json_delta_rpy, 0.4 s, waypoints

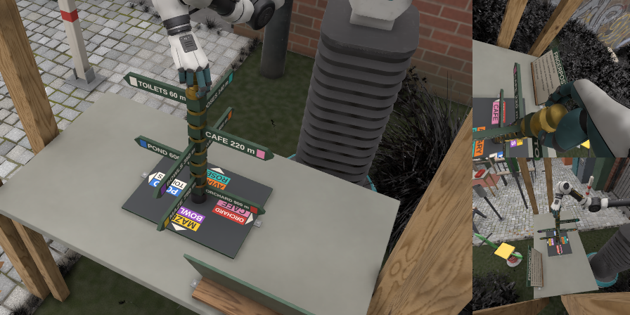R 598 -411 460, 0 -1 -100, 69 72 0, 39, tips 14 19 125, 24 73 126, 6 73 126, -10 40 66, -22 39 59. Base. Camera 1460 -91 1187, -66 -16 -73, -28 96 4

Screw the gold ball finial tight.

{"arm": {"position": {"x": -0.6, "y": -0.3, "z": -0.7}, "rotation": {"roll": 0.0, "pitch": 0.1, "yaw": -40.5}, "grip": 0.21, "thumb": {"thumb_x": 2.6, "thumb_y": 18.1, "thumb_z": -3.8}, "index": {"index_x": -1.2, "index_y": -9.6, "index_z": -2.2}, "middle": {"middle_x": -0.4, "middle_y": -9.2, "middle_z": -3.2}, "ring": {"ring_x": 0.0, "ring_y": 0.0, "ring_z": -4.3}, "little": {"little_x": 1.2, "little_y": 1.2, "little_z": -3.4}}, "base": {"forward": -0.1, "left": 0.0, "turn_left": 0.0}}
